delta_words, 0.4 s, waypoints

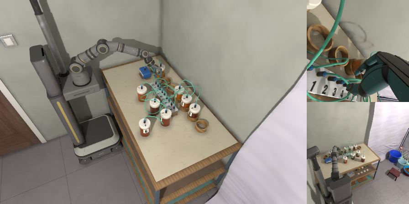R 41 1021 1240, 2 92 -39, 100 -2 2, 13, tips 13 21 105, 13 57 105, 5 37 62. Base. Camera 1187, 0 73 68, 100 0 0

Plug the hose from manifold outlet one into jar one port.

R left 4 up 17 away 4 tipaway 0t500501500i500500500m500499499
